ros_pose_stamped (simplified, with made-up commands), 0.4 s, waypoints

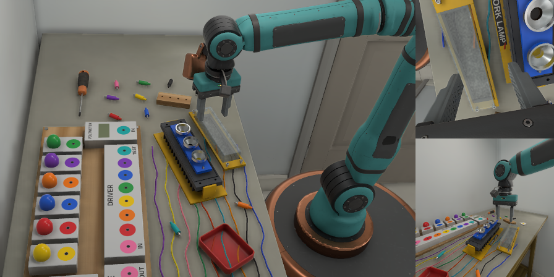R 529 18 115, 0 0 -100, 96 27 0, 58. Camera 772 1084 971, -17 -74 -65, -99 13 10
pose: {position: {x: 0.5286, y: 0.0183, z: 0.1151}, orientation: {x: -0.604, y: -0.797, z: 0.001, w: 0.000}}
gripper: {position: 0.0580}

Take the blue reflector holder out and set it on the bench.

pose: {position: {x: 0.5911, y: 0.0876, z: 0.1212}, orientation: {x: -0.604, y: -0.797, z: 0.000, w: 0.002}}
